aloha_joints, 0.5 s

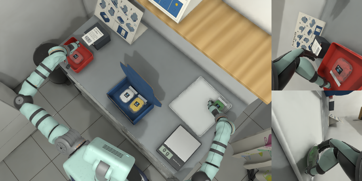R joints 74 37 -37 50 105 -57 -76, 760 -167 22, 63 0 -78, 6 100 5, 58, tips 13 4 104, 19 75 105, 4 74 105. L joints -30 88 47 94 93 -63 8, 437 652 121, 3 38 -93, -100 1 -2, 76, tips 13 5 104, 18 -83 105, 3 -84 105. Torso joints 160. Base. Camera 195 -138 1511, 21 24 -95, 69 -73 -3
[-0.522, 1.528, 0.818, 1.635, 1.623, -1.104, 0.148, 0.94, 0.013, 0.005, 0.104, 0.018, -0.083, 0.105, 0.003, -0.084, 0.105, 1.293, 0.648, -0.653, 0.877, 1.830, -0.996, -1.324, 0.72, 0.013, 0.004, 0.104, 0.019, 0.075, 0.105, 0.004, 0.074, 0.105, 0.160, 0.000, 0.000, 0.000]

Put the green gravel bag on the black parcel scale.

[-0.523, 1.527, 0.822, 1.635, 1.624, -1.107, 0.148, 0.95, 0.013, 0.005, 0.104, 0.018, -0.083, 0.105, 0.003, -0.084, 0.105, 1.200, 0.939, -0.702, 1.470, 1.740, -0.998, -0.883, 0.53, 0.014, 0.026, 0.102, 0.017, 0.061, 0.105, 0.004, 0.067, 0.104, 0.160, 0.000, 0.000, 0.000]
